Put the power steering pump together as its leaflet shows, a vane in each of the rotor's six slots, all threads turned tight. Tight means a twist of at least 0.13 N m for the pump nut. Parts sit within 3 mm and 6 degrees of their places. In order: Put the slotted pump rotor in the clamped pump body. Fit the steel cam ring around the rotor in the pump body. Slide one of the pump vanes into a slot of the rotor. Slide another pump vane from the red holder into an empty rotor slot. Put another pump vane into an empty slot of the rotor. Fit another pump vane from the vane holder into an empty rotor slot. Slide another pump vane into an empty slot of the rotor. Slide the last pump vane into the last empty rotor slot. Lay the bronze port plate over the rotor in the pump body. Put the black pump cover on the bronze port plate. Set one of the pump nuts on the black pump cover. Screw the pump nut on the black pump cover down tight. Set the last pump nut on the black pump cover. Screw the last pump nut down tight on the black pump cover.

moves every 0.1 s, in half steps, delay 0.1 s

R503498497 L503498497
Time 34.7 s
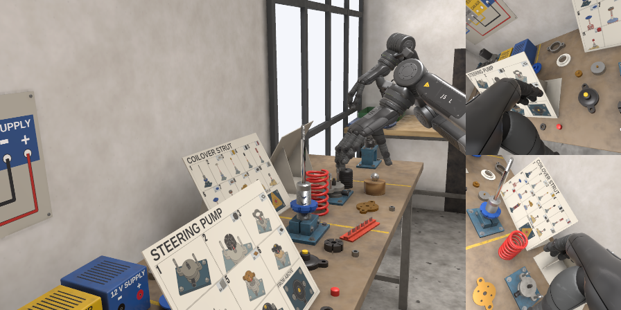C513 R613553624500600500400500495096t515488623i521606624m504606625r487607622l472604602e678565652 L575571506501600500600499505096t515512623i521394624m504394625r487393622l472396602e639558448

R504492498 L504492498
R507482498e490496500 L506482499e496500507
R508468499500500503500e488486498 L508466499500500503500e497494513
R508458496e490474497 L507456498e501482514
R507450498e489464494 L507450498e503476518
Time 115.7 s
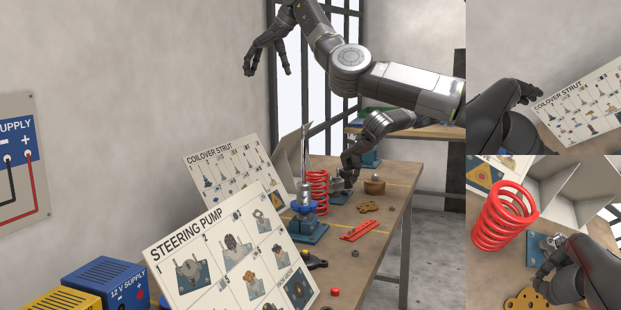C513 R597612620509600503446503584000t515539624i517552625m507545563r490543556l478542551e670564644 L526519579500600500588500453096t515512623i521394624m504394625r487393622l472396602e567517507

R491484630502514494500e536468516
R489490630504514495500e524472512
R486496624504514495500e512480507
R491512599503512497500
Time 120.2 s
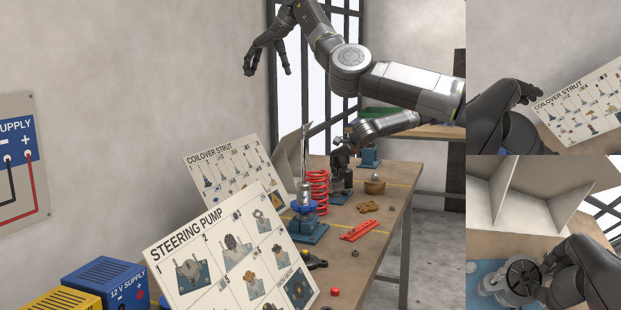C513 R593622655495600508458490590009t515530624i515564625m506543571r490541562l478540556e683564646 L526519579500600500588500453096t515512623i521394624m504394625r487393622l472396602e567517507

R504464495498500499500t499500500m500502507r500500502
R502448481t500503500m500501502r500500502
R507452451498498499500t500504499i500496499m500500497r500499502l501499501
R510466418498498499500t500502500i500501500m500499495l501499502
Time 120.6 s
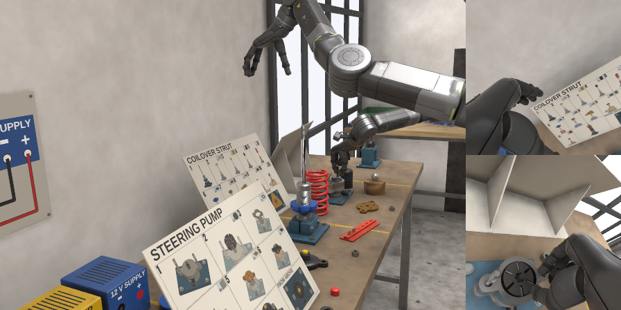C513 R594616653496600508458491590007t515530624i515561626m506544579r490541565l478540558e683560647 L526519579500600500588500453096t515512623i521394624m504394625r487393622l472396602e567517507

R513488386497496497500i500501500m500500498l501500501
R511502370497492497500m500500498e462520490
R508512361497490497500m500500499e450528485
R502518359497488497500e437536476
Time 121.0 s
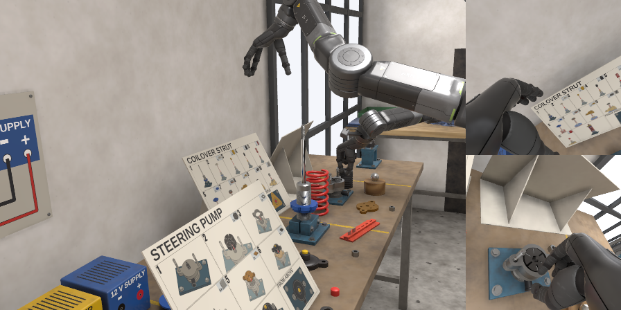C513 R596614635496600506455493589006t515532624i516561625m506544575r490540566l479539559e680563646 L526519579500600500588500453096t515512623i521394624m504394625r487393622l472396602e567517507

R495524358497488497500e427546469
R488528361497486497500e419550460
R483532360497484497500e415552449
R478534363497484497500e413552439
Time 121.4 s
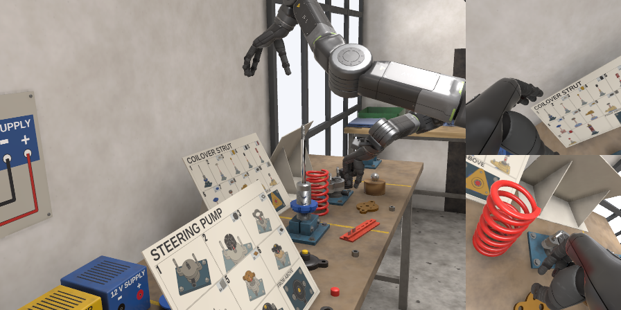C513 R596618608497600504448495585006t515531624i516561625m506544574r490540566l479539559e666571641 L526519579500600500588500453096t515512623i521394624m504394625r487393622l472396602e567517507

R475538363497484497500e415550430
R474540365497486497500e419548423
R475534376497488497500e428542420
R479530390497490497500e440536425
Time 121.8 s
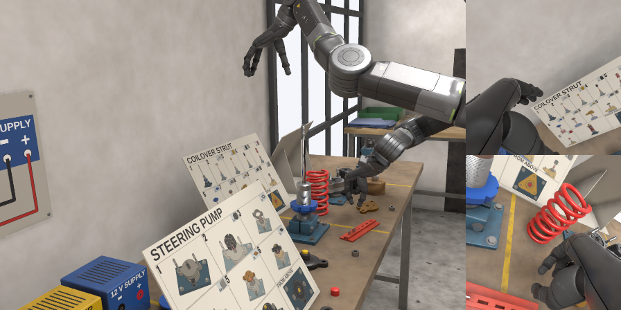C513 R591627579499600502438498579006t515531624i516561625m506544574r490540566l479539559e647582623 L526519579500600500588500453096t515512623i521394624m504394625r487393622l472396602e567517507

R483524416498492499500e457524442
R489516444
R494508469498498499500
R499502486
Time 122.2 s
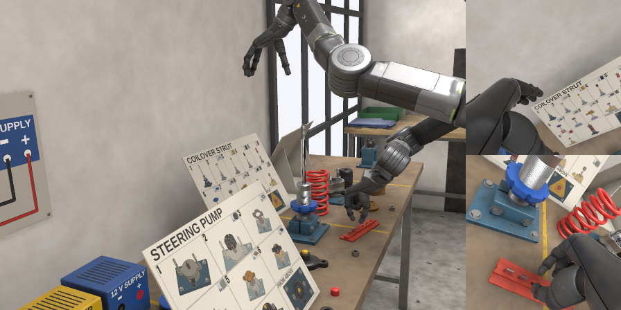C513 R588631565500600501435499576006t515531624i516561625m506544574r490540566l479539559e641586615 L525519579500600500588500453096t515512623i521394624m504394625r487393622l472396602e567517507

hold
hold
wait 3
R502498501
hold
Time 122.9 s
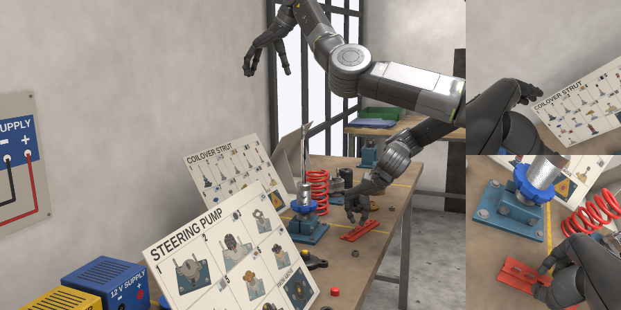C513 R587632563501600500435500576006t515531624i516561625m506544574r490540566l479539559e640586614 L525519579500600500588500453096t515512623i521394624m504394625r487393622l472396602e567517507

R502498501
hold
hold
R496504499
R490512500
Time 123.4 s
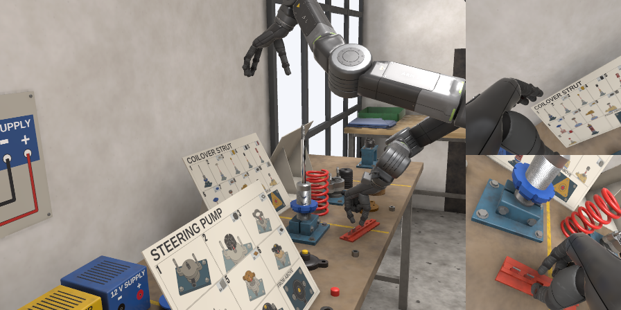C513 R587632564501600500435500576006t515531624i516561625m506544574r490540566l479539559e640586614 L525519579500600500588500453096t515512623i521394624m504394625r487393622l472396602e567517507

R488518498
R493520499
R496520499
R501516498
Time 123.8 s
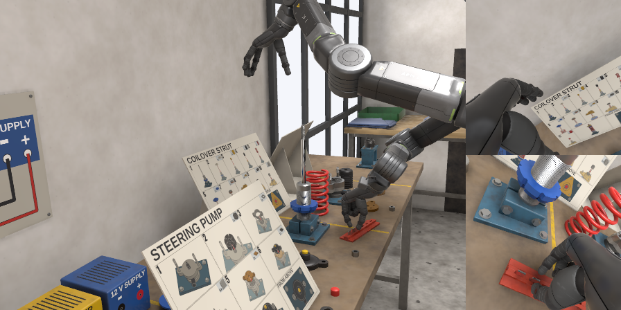C513 R585636564501600500435500576006t515531624i516561625m506544574r490540566l479539559e640587613 L525519579500600500588500453096t515512623i521394624m504394625r487393622l472396602e567517507

R501508498
hold
hold
Rt500503500i500498500
Rt500505500i500496500
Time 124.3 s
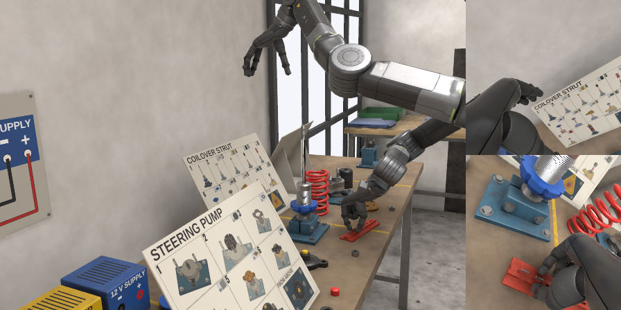C513 R585637564501600500435500576006t515532624i516561625m506544574r490540566l479539559e641588613 L526519579500600500588500453096t515512623i521394624m504394625r487393622l472396602e567517507

Ri500496500
Rt500504500i500495500
Rt500504500i501495500
Rt500504500i501495500
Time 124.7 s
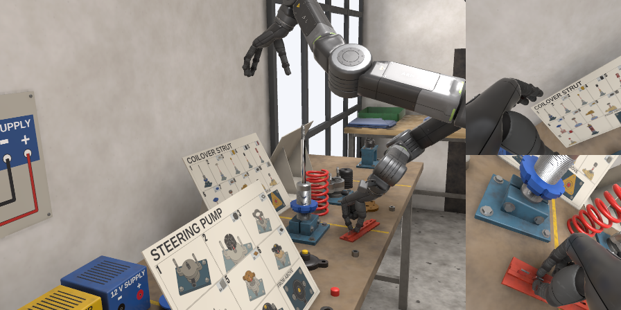C513 R585637564501600500435500576000t515537624i516556626m506544574r490540566l479539559e641588613 L525519579500600500588500453096t515512623i521394624m504394625r487393622l472396602e567517507

Rt500504500i501495500
Rt500501499i500498499
Rt501505498i501494498m500500499r500500499l500500499
Rt501510496i501490496m500500497r500500497l500500497
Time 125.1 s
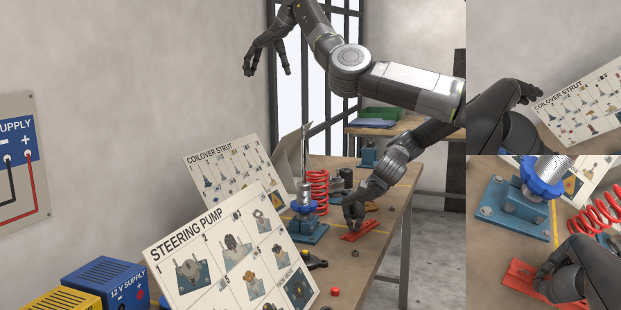C513 R585637564500600500435500576000t515538624i516553626m506544574r490540566l479539559e641588613 L526519579500600500588500453096t515512623i521394624m504394625r487393622l472396602e567517507

Rt501512496i502489496
R503486500m500500497r500500497
R503474500m500500497r500500497l501501498
R499464502m500500497l501501498
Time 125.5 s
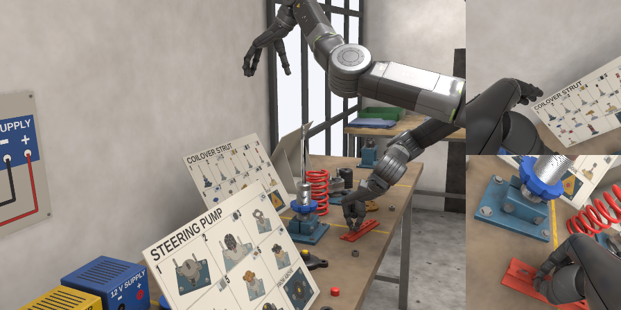C513 R585636564500600500435500576000t515540624i517553626m506544571r490540563l479539556e641588613 L525519579500600500588500453096t515512623i521394624m504394625r487393622l472396602e567517507

R499464502m500500497r500500497l501501498
R499472502m500500497r500500497l500500498e492486506
Re493490505
Rm500500497r500501497l500500498
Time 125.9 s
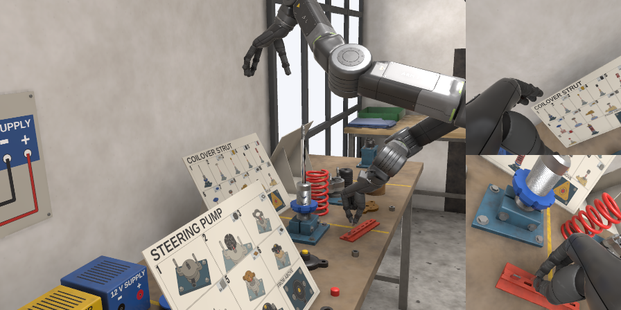C513 R585630564500600500435500576000t515540624i517553626m506544567r490540559l479540553e639585614 L525519579500600500588500453096t515512623i521394624m504394625r487393622l472396602e567517507

hold
Rm501500497l500501498
R501480506499496502500
R499450517499492502500m500501498r499501499
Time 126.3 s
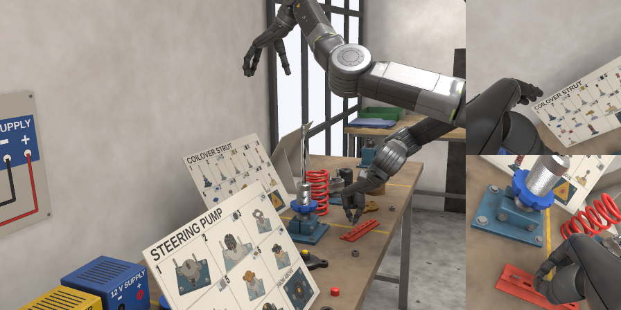C513 R585630564501600500435500576000t515540624i517553626m506544564r490541557l479541552e639585614 L525519579500600500588500453096t515512623i521394624m504394625r487393622l472396602e567517507

R498414537499484502500
R497390554497478500500e517434568
R495382569494472501500t502510497r500502499e531422579
R496382577494470501500e545420581
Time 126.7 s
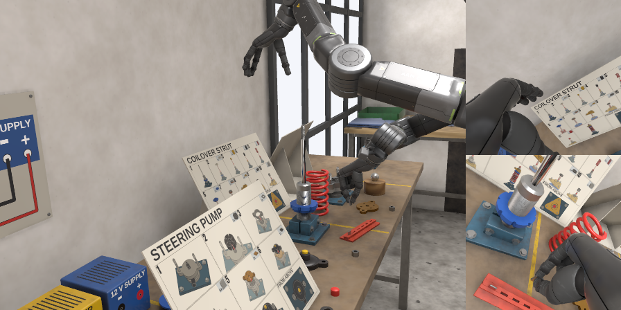C513 R584611574500600498425501566000t515540624i517553626m506545562r490542556l478541551e642574626 L525519579500600500588500453096t515512623i521394624m504394625r487393622l472396602e567517507

R497392586494470501500e563428578
R499406595494470501500e581434574
R503432606494470501500
R507456617493470502500
